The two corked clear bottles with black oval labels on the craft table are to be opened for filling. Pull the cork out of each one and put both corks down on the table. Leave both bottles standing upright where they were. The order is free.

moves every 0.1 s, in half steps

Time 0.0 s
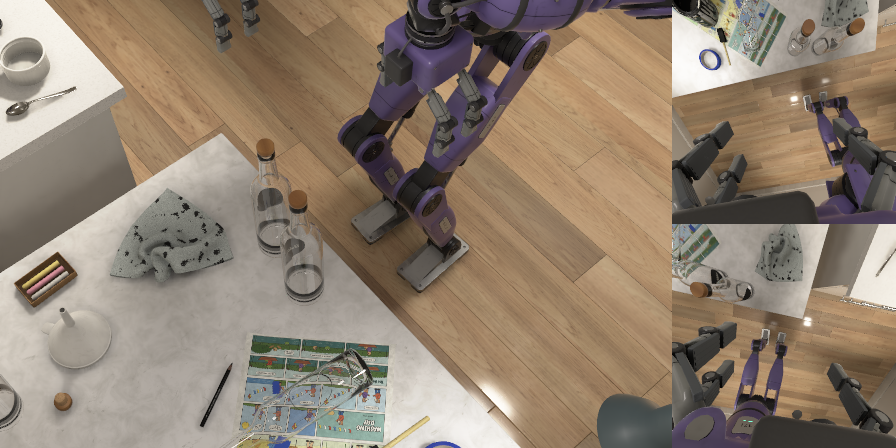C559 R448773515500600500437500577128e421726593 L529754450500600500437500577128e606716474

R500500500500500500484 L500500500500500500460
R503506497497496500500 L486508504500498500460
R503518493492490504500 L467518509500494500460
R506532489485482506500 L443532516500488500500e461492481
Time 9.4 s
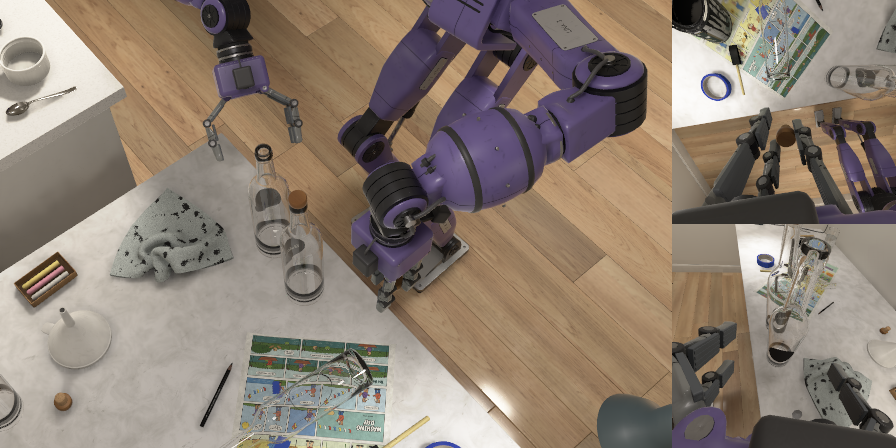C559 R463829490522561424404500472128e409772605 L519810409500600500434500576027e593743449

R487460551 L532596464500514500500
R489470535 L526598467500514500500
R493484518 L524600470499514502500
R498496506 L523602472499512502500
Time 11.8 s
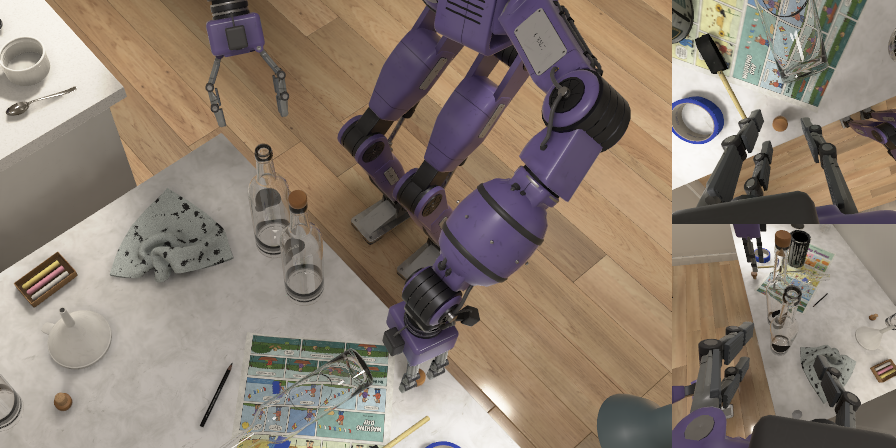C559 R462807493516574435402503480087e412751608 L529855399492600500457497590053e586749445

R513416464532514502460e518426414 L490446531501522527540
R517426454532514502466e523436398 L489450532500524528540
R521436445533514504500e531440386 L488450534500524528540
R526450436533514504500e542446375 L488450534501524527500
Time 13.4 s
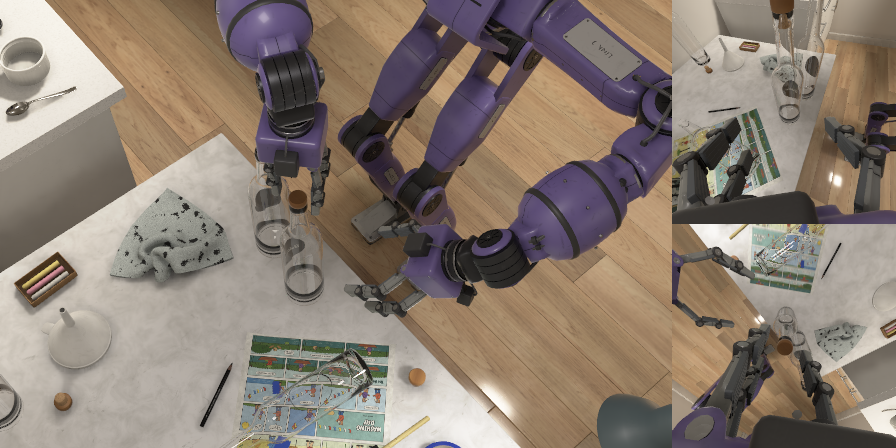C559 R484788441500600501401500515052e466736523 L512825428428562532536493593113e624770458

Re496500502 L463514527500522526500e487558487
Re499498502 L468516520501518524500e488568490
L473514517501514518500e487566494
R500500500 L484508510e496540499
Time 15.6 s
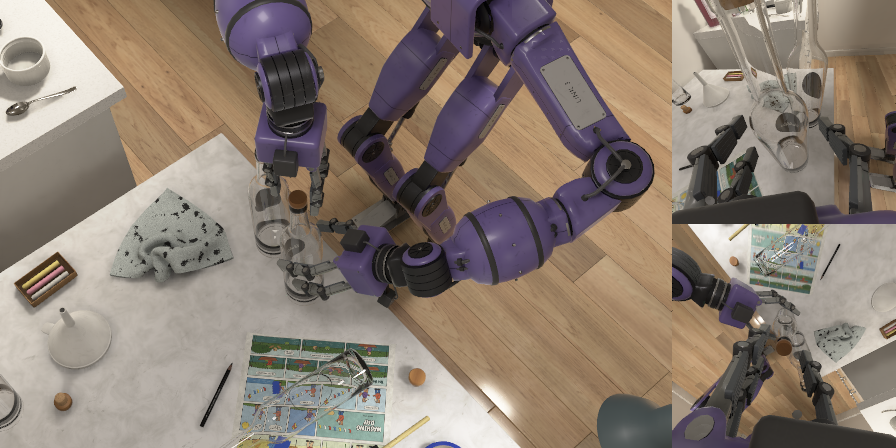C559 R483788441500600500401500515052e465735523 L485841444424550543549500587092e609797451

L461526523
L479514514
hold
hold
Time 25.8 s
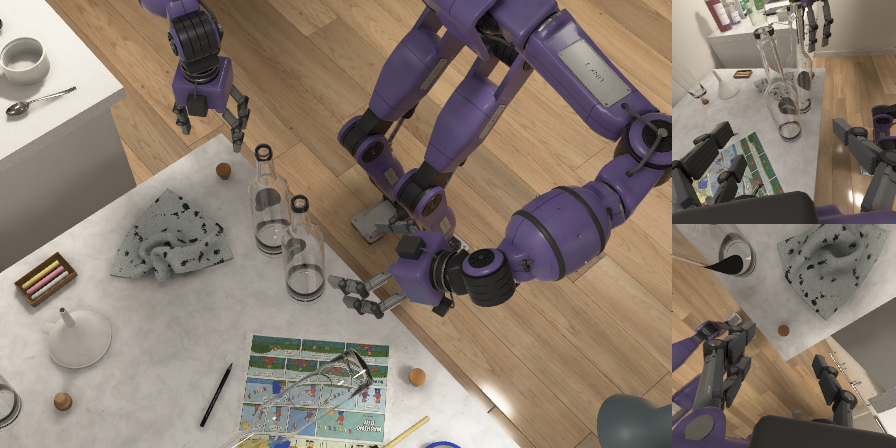C559 R441837506500600500401500515090e414750582 L507827432424550542548500588128e621787457

hold
hold
hold
hold
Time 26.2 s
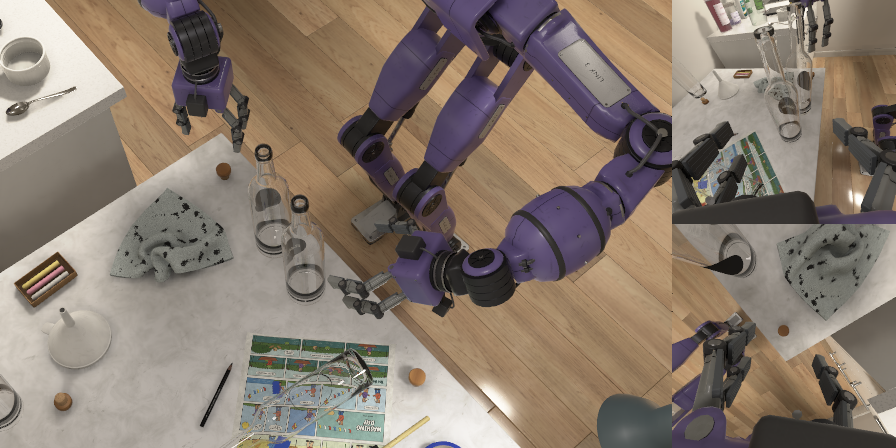C559 R441837506500600500401500515090e414750582 L507827432424550542548500588128e621787457

done
